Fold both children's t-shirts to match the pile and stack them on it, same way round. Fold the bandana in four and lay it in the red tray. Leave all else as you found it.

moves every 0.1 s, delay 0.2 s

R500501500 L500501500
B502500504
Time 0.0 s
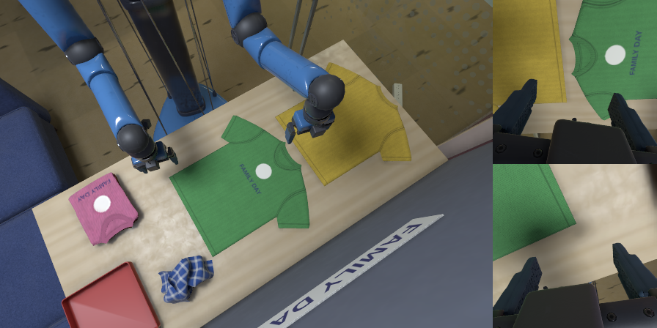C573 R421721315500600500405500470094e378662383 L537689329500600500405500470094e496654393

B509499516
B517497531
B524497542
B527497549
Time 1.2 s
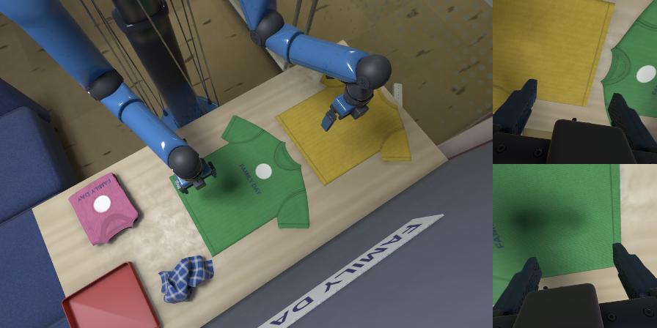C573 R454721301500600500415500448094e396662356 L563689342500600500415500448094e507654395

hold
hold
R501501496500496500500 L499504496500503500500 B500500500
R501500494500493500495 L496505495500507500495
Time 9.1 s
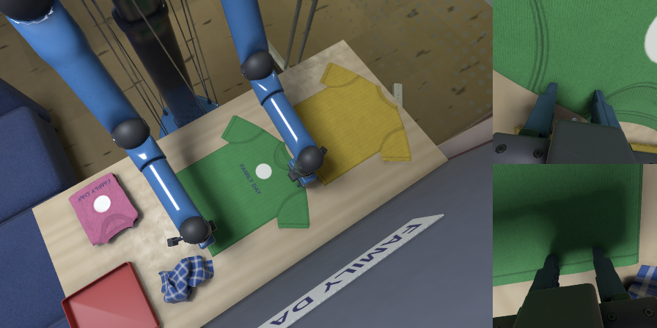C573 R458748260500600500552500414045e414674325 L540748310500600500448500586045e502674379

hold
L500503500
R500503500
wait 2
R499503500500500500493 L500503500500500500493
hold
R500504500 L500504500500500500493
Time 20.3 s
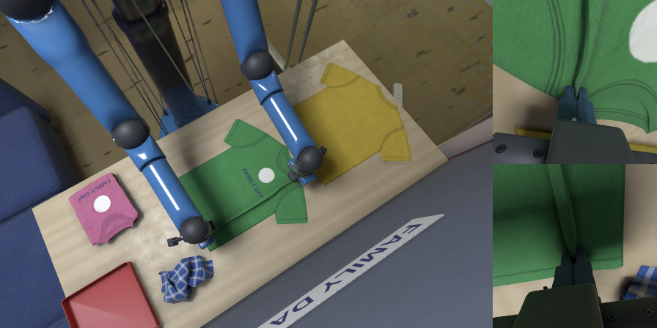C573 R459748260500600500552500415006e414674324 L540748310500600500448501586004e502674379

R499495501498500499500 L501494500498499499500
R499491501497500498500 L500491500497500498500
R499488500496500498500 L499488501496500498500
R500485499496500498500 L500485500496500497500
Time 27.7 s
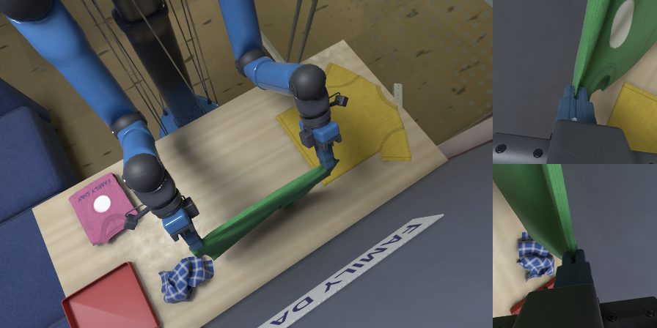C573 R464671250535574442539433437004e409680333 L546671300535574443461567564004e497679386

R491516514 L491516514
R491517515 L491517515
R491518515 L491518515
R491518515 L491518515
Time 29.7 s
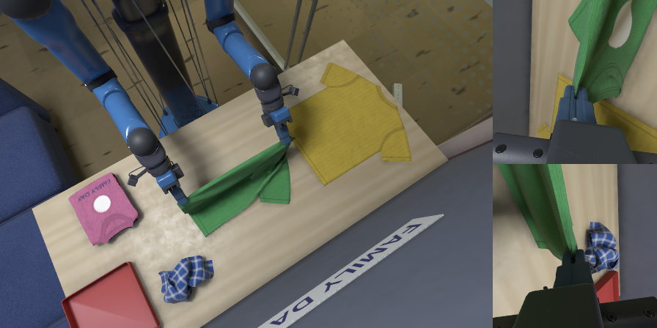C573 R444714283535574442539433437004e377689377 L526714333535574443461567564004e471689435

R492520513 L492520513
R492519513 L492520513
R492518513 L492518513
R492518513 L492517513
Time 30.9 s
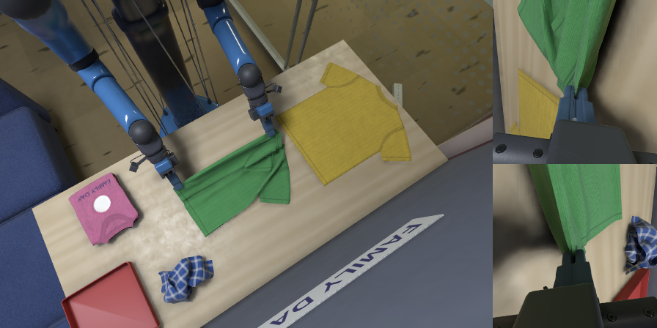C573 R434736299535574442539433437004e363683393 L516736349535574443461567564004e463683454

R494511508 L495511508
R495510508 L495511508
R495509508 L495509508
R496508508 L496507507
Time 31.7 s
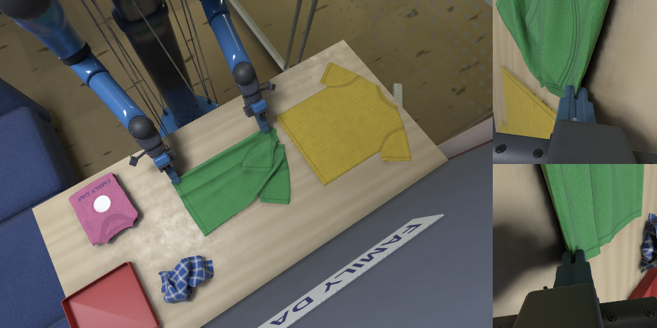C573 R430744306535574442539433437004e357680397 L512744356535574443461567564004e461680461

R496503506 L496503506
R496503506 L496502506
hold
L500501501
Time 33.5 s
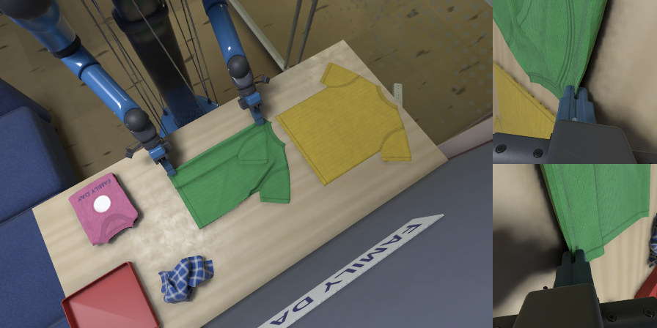C573 R425745314535574443538433436004e351676401 L507745365535574443461567564004e460675469

L499501502
L500501501500500500500
hold
hold
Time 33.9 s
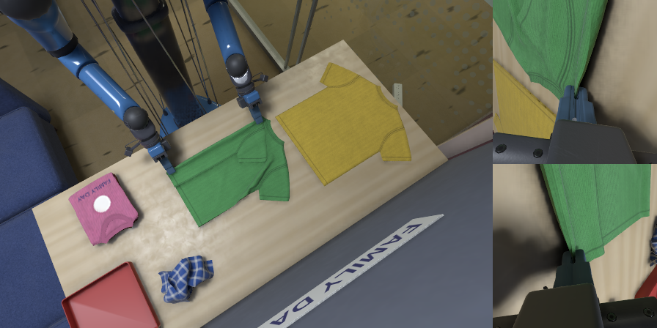C573 R424745316535574443539433437004e349675401 L506745366535574443461567563004e461674471

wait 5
R500500500500500500518 L500501500500500500518
R500499500 L500500500
R500499500 L500499500
R500499500 L500498501
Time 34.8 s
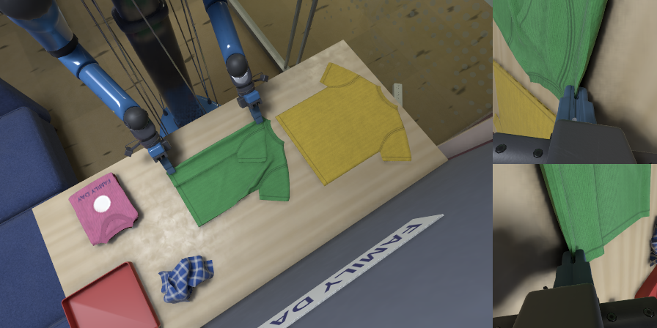C573 R424745315535574443538433436004e349675401 L506745366535574443461567563004e460674471

R500499500
R500499500 L500499500
hold
hold
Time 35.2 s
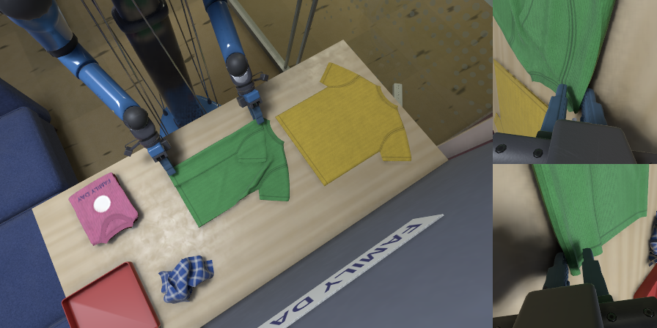C573 R424744315535574443539433436022e349675401 L506745367535574443461567563022e460674471

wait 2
R498500503 L498501503
R496500506 L497500506
R495500507 L496499507
R495499507 L495499507
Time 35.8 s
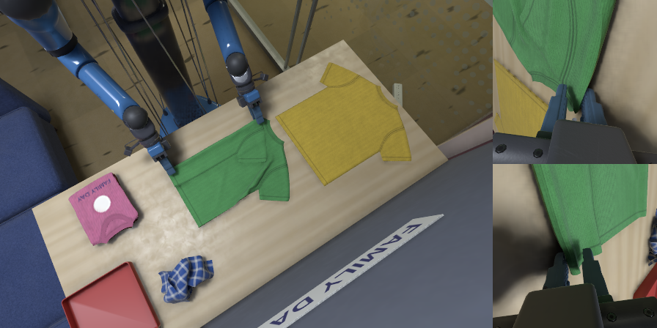C573 R424744316535574443538433436022e349674401 L506744367535574443461567563022e460674472

R496498507 L495498507
R496498507 L496498507
R496498507 L497497506
R497497506 L497496505
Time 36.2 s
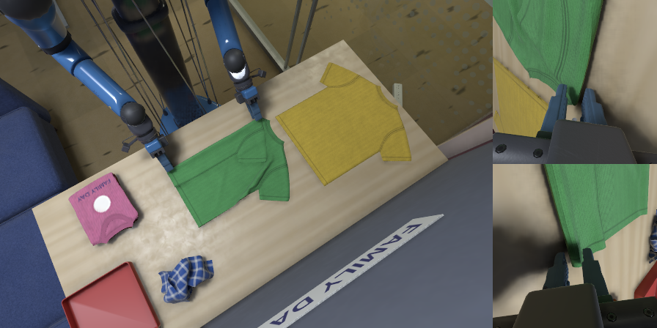C573 R422743319535574443538433437022e345672402 L504743370535574443461567563022e461671475

R498495504 L497496504
R498495502 L498495503
R499493500501500501500 L500493501502500501500
R501490499503500502500 L500490498503500502500
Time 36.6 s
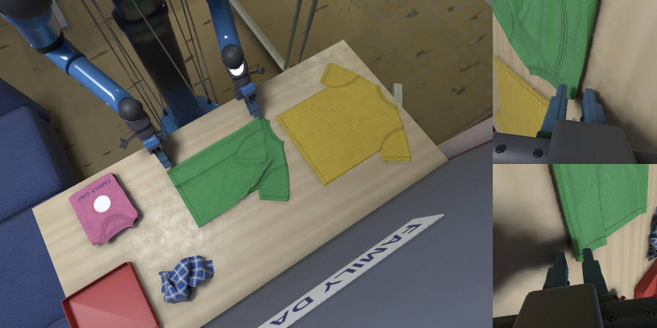C573 R421741322535574443539433437022e341670401 L502741372535574443461567563022e463669478

R502487498504500502500 L500487495503500503500
R503484496504500502500 L501484494504500503500
R504483494504500503500 L502483492504500502500
R505484493504500503500 L502484489504500502500
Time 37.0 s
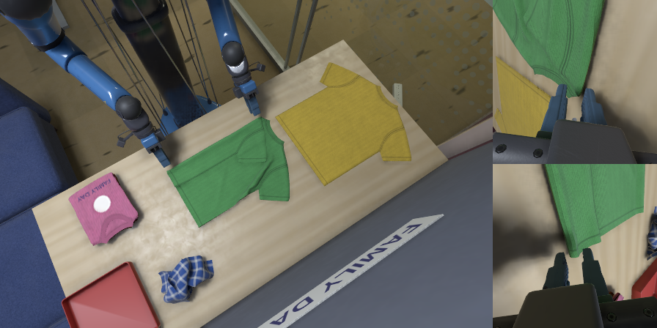C573 R421737321533577446540436434022e342670403 L502737372533577446460564566022e461670478

R505487492504500503500 L502487488504500503500
R506492491505500503512 L503492487505500503514
R507497489506500503500 L505497483506500504500
R508500486507500504500 L506500478507500504500
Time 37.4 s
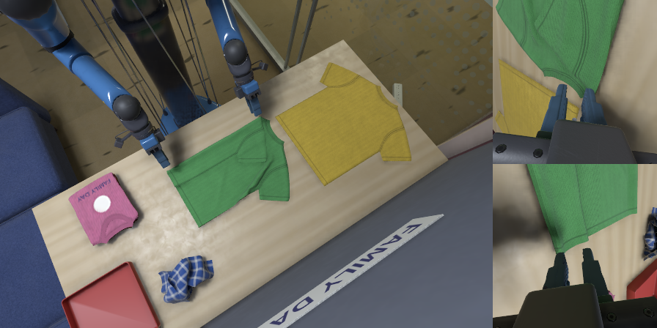C573 R423729319530582451543442430022e348673403 L503729368530582451457558570022e462673473

R511502483507500505500 L508501473507500504500
R513502479507500505500 L510502468507500505500
R515501477508500504500 L513502463508500505500
R516501475508500504500 L514502459508500504500
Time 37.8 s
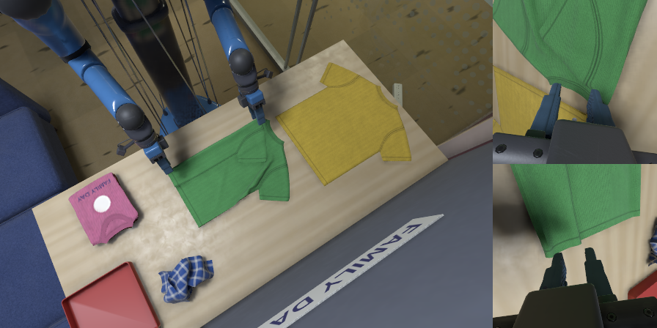C573 R426728313525588459546452425033e359680397 L506728358525588459454548575036e466682458

R517502473507500505500 L514501456507500505500
R518502472507500505500 L514501455507500505500
R518502473507500504500 L515502456507500504500
R518502474507500504500 L515503457507500504500
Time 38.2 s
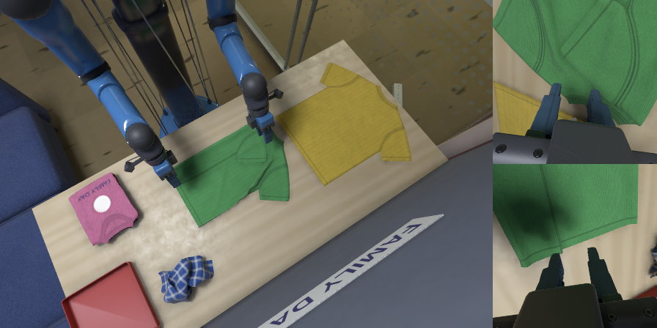C573 R433729302519593469549464420034e374688382 L511729341519593469451536580036e474689433

R517503475507500505500 L514502459507500504500
R515503476507500505500 L513502461507500504500
R514502479507500504500 L512502465506500504500
R513502481507500504500 L511502469506500504500
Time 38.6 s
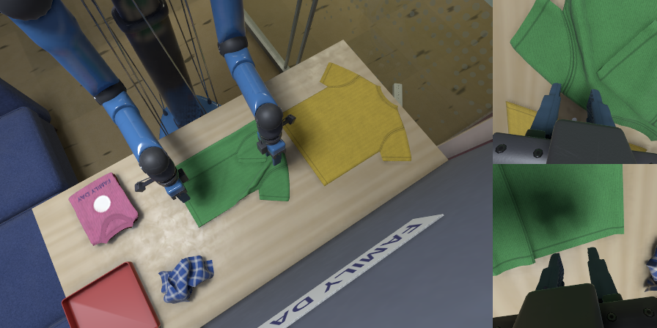C573 R441730290512597480551477417034e387690364 L518730321512597480449523583036e483688407

R510503484506500504500 L508502475506500504500
R509503487505501503500 L506503479505500504500
R508504490504501502500 L505505483504500503500
R506506491503500502500 L505506486503500501500
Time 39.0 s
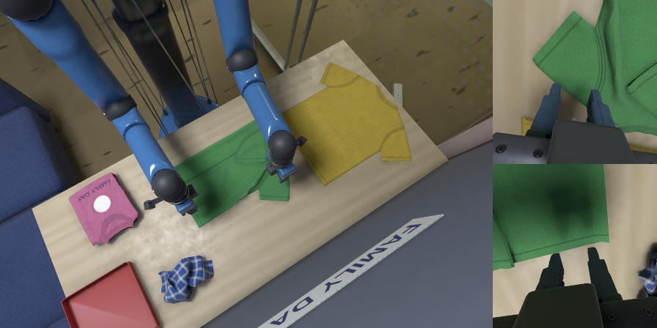C573 R447731281506599491552489415034e397687350 L522731307506599490448511585036e491681387

R505508492 L504507487502500501500
R505509493502500501500 L503509488501500501500
R505510494502500501500 L503510490502500501500
R504511494502500501500 L502511491502500501500
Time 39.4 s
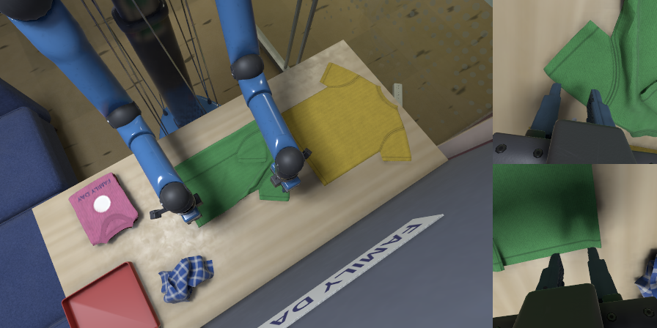C573 R450733277503600495552494415034e402685344 L524733301503600495448506585036e494676378

R503510495 L502510492501500501500
R503510496501500501500 L502510494501500501500
R502509497501500501500 L501509496501500501500
R502507498501500501500 L501507497501500501500
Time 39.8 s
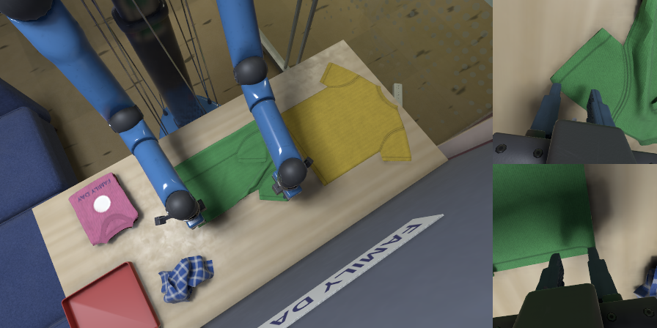C573 R451737274501600498552498414034e404683340 L526737297501600498448502585036e497671372

R501504499
hold
hold
R499503500 L499503500
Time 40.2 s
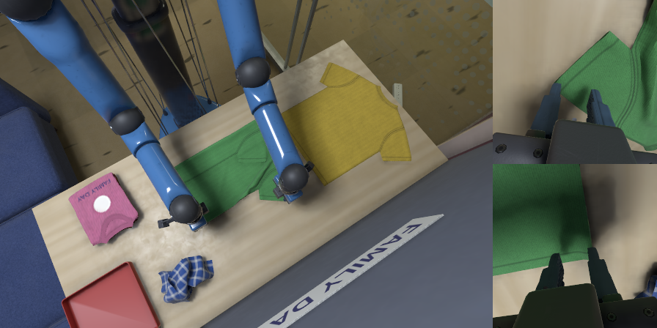C573 R452740273500600500552500414034e406682338 L526740295500600500448500585036e498668368

R499506500 L499507500
R500509500 L500509500
R500510500 L500510501
R500510500 L500510501
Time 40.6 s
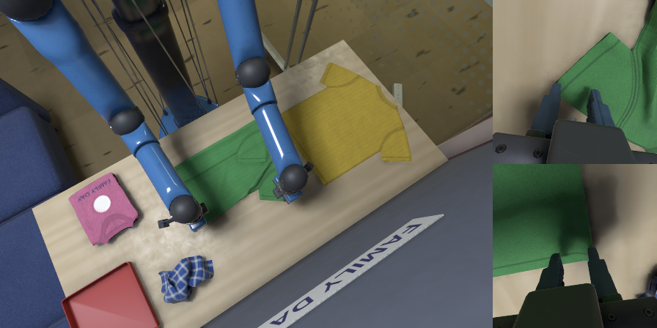C573 R452742273500600500552500414034e406682338 L526742295500600500448500585036e498668368

R499509500 L500510501
R499508500 L500508500
R499507500 L500506500
L500504500
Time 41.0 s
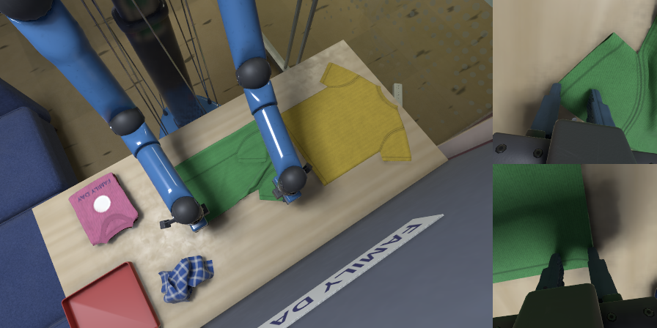C573 R452746273500600500552500414034e406682338 L526746295500600500448500585036e499667367

L500502500
R500501500
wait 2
R500502500 L500502500
hold
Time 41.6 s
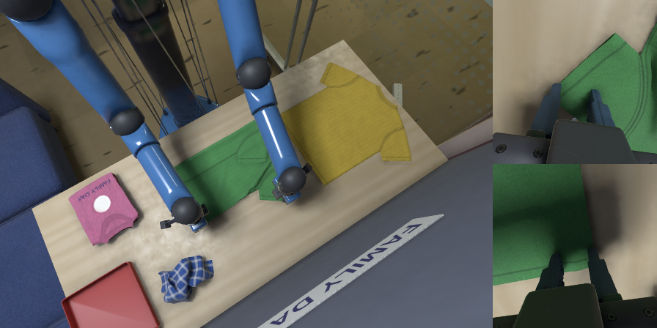C573 R452747273500600500552500414034e406682338 L526747295500600500448500585036e499667367

R500502500 L500502500
R500503500 L500503501
hold
R500503500500499499494 L500503500500500500493
R499503501 L500503501
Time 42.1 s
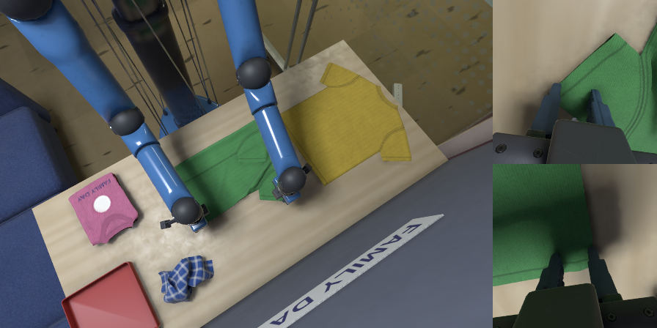C573 R452748273500600500552500414034e406682338 L526748295500600500448500585036e499667367

R499503502500500500490 L499503501501500500490
R499503502501500501490 L499503502
R498504503501500500490 L499503502500500500493
L499504502
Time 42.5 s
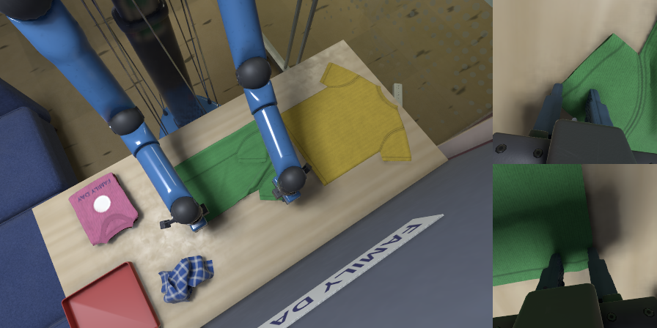C573 R452748273501600500552499415030e406683338 L526748295500600500448500585027e499667367

R498504502500500500496 L499504502500500500497
R498504503
R498504503500500500495 L499504502501500500494
R498505503
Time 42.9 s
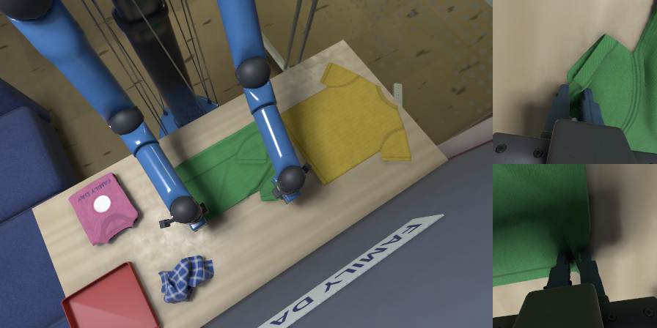C573 R451748274501600500552500415016e405683339 L526748296500600499448501585017e498668368

R498505503500500500494 L498504502501500500494
R497505504501500501494 L498504503500500500494
R497504504 L498505503
R498504504
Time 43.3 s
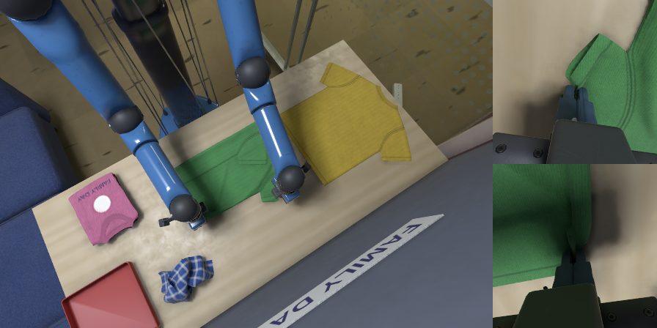C573 R451748275501600499552499415003e404683340 L525748296500600500448500585003e498668368

L499504502
hold
L499505502
hold
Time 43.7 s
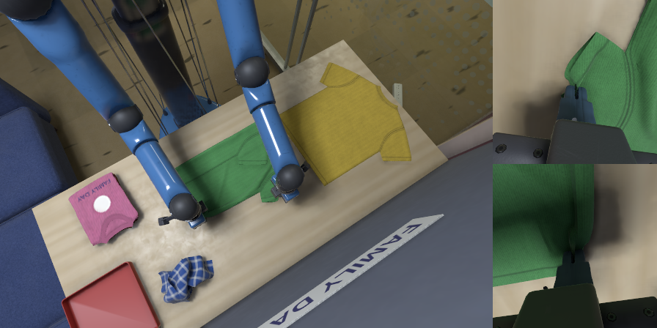C573 R450748275500600500552500415003e404684340 L525748296501600499448501585003e498669369

hold
R499503501499500499500 L499501502
R499502501498500499500 L499498503499500500500
R499501502498500499500 L499494502498500499500
R499499502497500498500 L499490503497500498500
R499497502496500497500 L497487504497500497500
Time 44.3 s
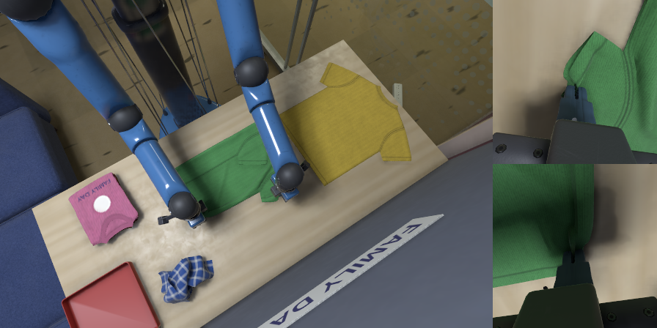C573 R450748275501600498552497415003e403684342 L525747297501600498448502585003e497670371

R499496502496500497500 L496486507497500498500
R499497502496500497500 L496485507496500498500
R499497501495500497500 L496486508495500497500
R498496502494500497500 L494486510494500496500
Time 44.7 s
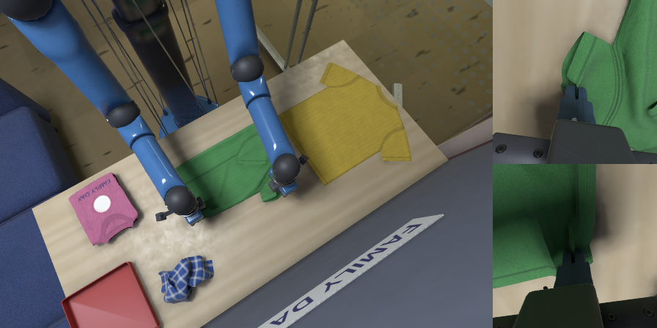C573 R450746276505600492552490415003e401686345 L524741299504600493448508585003e494675377

R498496503494500497500 L492486512494500496500
R498496504494500496500 L491486514494500497500
R497496504494500496500 L491486515495500497500
R497497504495500497500 L491488515495500497500
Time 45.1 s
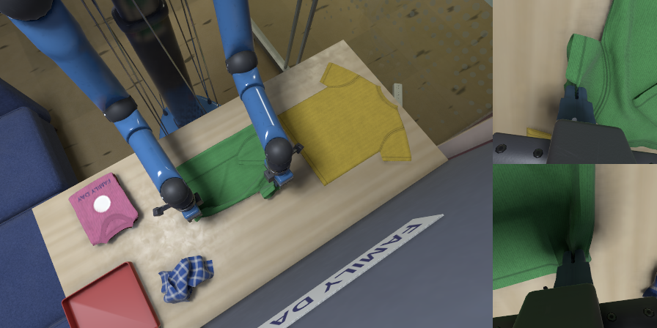C573 R449744277510598484551481416003e397687351 L521734304510598484449519584003e490681387

R497497503495500497500 L491489514495500497500
R498498503496500498500 L492491513496500497500
R498499502497500498500 L493493511497500498500
R499500502 L496497506
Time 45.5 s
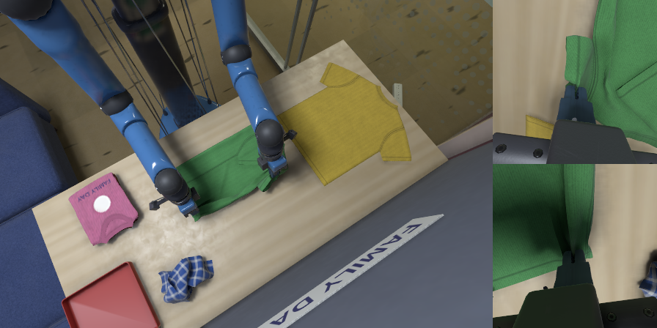C573 R448742279515596476550472418003e392689357 L517728310514596476450528582003e485686398

hold
hold
hold
hold
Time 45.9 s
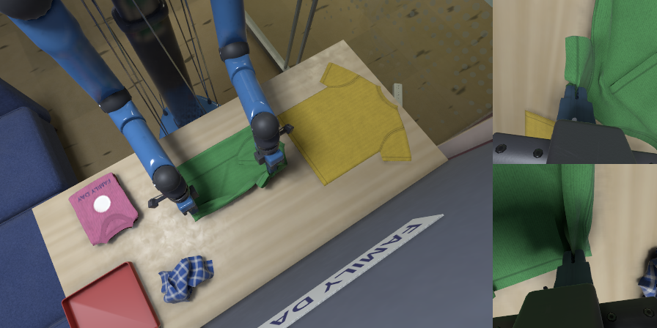C573 R448742279516595474550469419003e391689359 L515726313515595474450530581003e484687402

hold
hold
R499499502498500499500 L497500505499500499500
R498497503497500499500 L495501509498500498500
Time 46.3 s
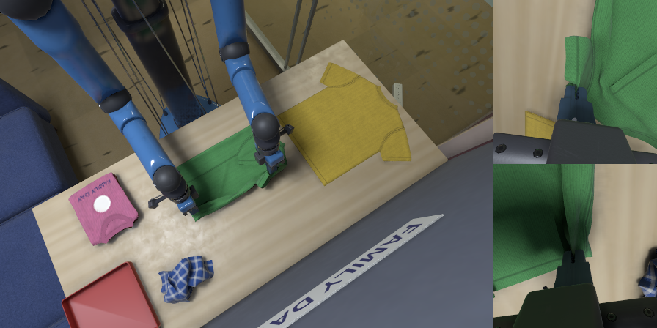C573 R448742279516595474550470419003e391689359 L515726312515595475450530581003e484687402

R496496505497500498500 L493501512497500498500
R496496506497500498500 L492501514496500498500
R496497507496501498500 L491501515496501498500
R496497507495501497500 L490501516496501497500
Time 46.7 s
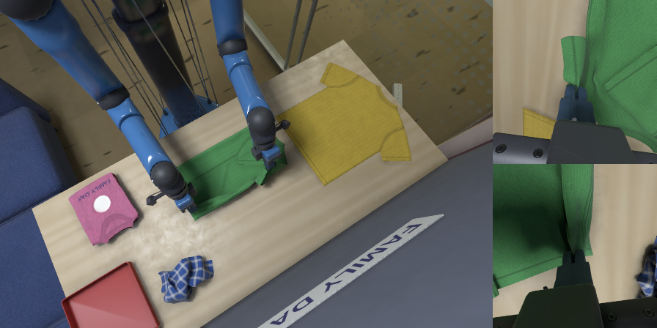C573 R447740281518594471549465420003e389689362 L513726316518594471451534580003e482688407

R495497508495500497500 L490501517495500497500
R494497508495500497500 L490502518495500497500
R494498508495500497500 L489502518495500497500
R494500508495500497500 L489502518494500496500
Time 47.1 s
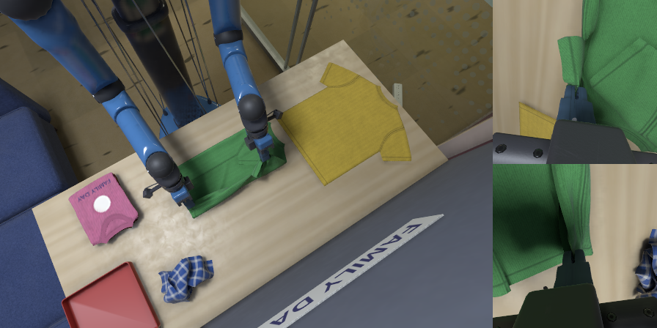C573 R445738284522591464547458422003e384690368 L509726324521591465453541578003e478690419

R495501508495500497500 L489503518494500496500
R495501509494500496500 L489505519494500497500
R494502509494500496500 L489509519495500497500
R494504509494500497500 L489514519495500497500
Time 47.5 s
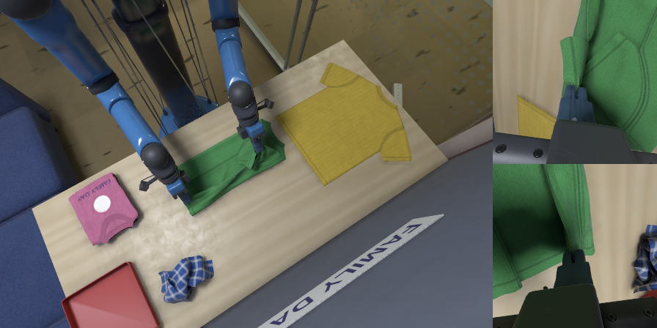C573 R442738288526586457545450426003e379689375 L504727332526586457455551574003e475689433

R494506508494500497500 L490518518494500497500
R495507508495500497500 L491520517494500497500
R495507508495500497500 L491519516495500497500
R495507507495500497500 L491517514495500497500
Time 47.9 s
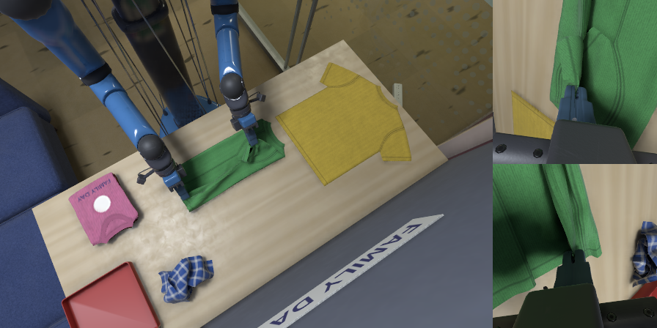C573 R440739291530581450542442430003e372687383 L500732339530582451457558570003e475686448

R496506506496500497500 L493514511496500497500
R497505506497500498500 L494511509497500498500
R497505505498500499500 L495509508
R497506504499500499500 L496508507499500499500
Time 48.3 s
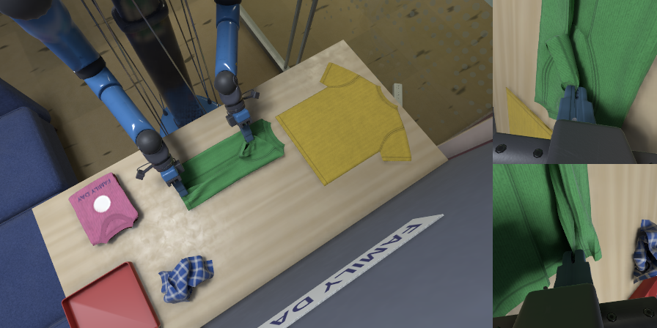C573 R438742295534576444539435435003e368685388 L496740346534576445461565565003e478683457

R498505503499500499500 L497507506499500499500
R499503502 L498505504
R499502502 L499503502
hold
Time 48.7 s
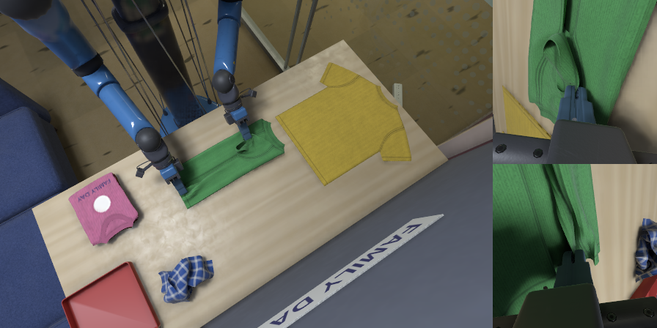C573 R437744296534574443538433436003e366685390 L495743349535575443461567564003e480682460

hold
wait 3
R500500500500500500519 L500500500499500500519
R500499500 L500499500
R500499500 L500499500
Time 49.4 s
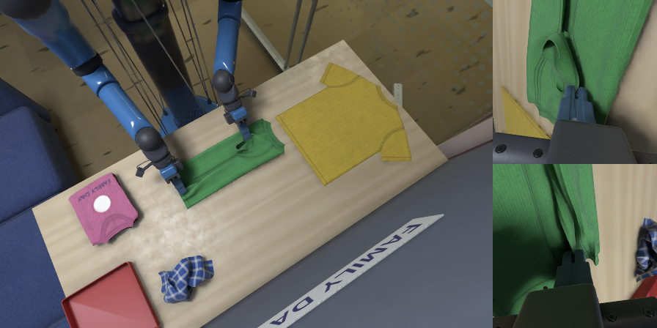C573 R436744297534574443538433436003e365684390 L494743349535575443461567564003e480682460

R500499500 L500499500
R500499500 L500499500
R500499500 L500499500
hold
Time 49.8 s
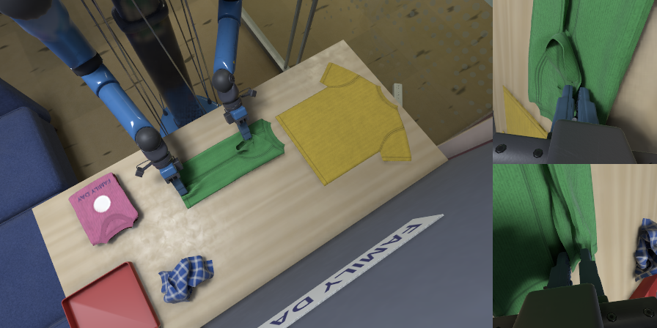C573 R437743297534574443538433436021e365684390 L494743349535574443461567563015e480682460

hold
hold
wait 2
R498501503 L498500503
R496501506 L496500506
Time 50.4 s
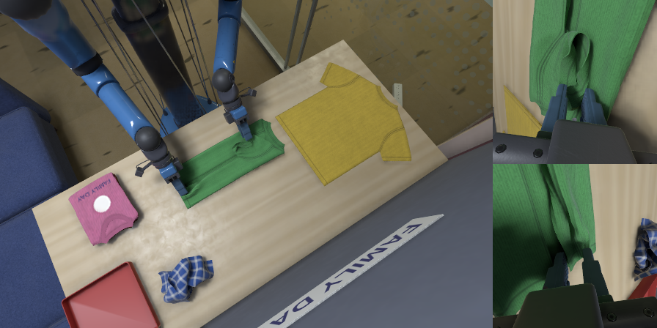C573 R437743297534574443538433436022e365684390 L494742349535574443461567563022e480681460

R495500508 L495500509
R495499508 L494500510
R494499509 L494499510
R494499510 L495499509501500500500
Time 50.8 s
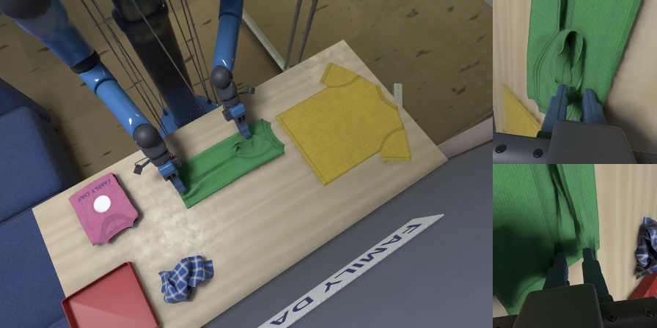C573 R435743299534574443538433436022e364683392 L493742352535574443461567563022e482681462

R494498509 L496499507502501500500
R494497509502501500500 L497498506503502500500
R495494510507505500500 L500494506506504501500
R495491510511508501500 L502491505509505502500
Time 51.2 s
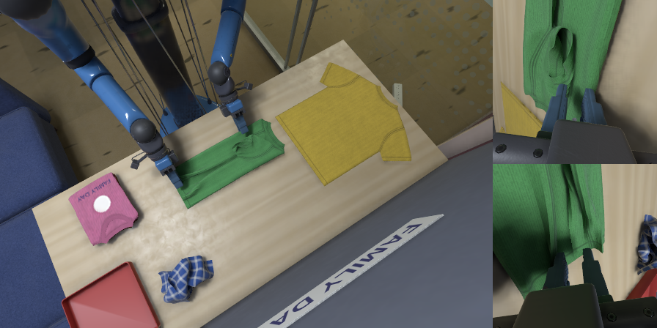C573 R432742303534575443538433436022e360681395 L491741356534575444462566565022e485679465

R495487508512509501500 L503488505511506502500
R496484507511509501500 L504484505511507502500
R497482507511508500500 L505482506511507502500
R497480507511508500500 L506481506510506501500
